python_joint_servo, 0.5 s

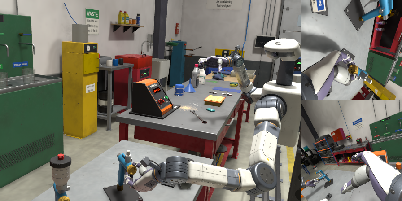R joints 66 49 -24 126 85 -58 74, 451 -77 470, -1 90 -43, 94 16 31, 96, tips 15 -12 123, 21 106 124, 4 106 125, -13 107 122, -28 104 102. L joints -15 55 52 71 95 -72 86, 441 696 153, 85 -53 0, -26 -41 87, 26, tips 16 -27 124, 23 -68 125, 5 -66 125, -10 -41 57, -22 -42 51. Torso joints 608. Base. Camera -91 1501 654, 49 -84 -24, -86 -52 5
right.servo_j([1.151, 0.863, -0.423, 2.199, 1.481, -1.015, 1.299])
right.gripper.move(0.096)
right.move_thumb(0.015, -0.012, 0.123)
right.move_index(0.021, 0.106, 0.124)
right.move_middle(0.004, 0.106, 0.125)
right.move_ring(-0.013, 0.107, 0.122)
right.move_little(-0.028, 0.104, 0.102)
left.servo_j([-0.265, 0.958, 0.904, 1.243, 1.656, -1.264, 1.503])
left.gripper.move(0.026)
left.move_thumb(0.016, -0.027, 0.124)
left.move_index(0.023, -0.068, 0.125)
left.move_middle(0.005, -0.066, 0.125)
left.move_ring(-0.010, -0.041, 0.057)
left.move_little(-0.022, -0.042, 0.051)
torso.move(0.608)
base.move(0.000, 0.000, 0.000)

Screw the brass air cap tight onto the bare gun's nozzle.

right.servo_j([1.150, 0.865, -0.421, 2.201, 1.481, -1.014, 1.300])
left.servo_j([-0.101, 0.645, 1.030, 1.343, 1.668, -0.968, 0.539])
left.gripper.move(0.011)
left.move_thumb(0.017, -0.061, 0.110)
left.move_index(0.021, -0.050, 0.119)
left.move_middle(0.005, -0.049, 0.118)
left.move_ring(-0.011, -0.042, 0.056)
left.move_little(-0.021, -0.041, 0.051)
